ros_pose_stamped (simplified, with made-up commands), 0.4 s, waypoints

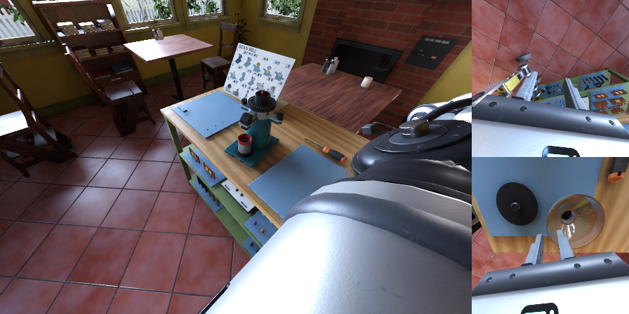R 50 -556 930, 0 0 -100, 21 -98 0, 26. L 359 240 1003, 0 0 -100, 87 -50 -1, 52. Base. Head -42 47. Camera 99 -53 1343, 51 -46 -73, -67 -74 0
right_pose: {position: {x: 0.0500, y: -0.5559, z: 0.9302}, orientation: {x: 0.995, y: 0.104, z: 0.000, w: 0.001}}
right_gripper: {position: 0.0265}
left_pose: {position: {x: 0.3595, y: 0.2400, z: 1.0030}, orientation: {x: -0.866, y: -0.501, z: 0.001, w: 0.003}}
left_gripper: {position: 0.0517}
base: {forward: 0.0000, left: 0.0000, turn_left: 0.000}
head: {pan: -0.732, tilt: 0.820}

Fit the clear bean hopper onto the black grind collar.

right_pose: {position: {x: 0.0489, y: -0.5505, z: 0.8887}, orientation: {x: 0.995, y: 0.104, z: -0.001, w: 0.001}}
left_pose: {position: {x: 0.3594, y: 0.2400, z: 1.0031}, orientation: {x: -0.866, y: -0.501, z: 0.001, w: 0.003}}
left_gripper: {position: 0.0508}
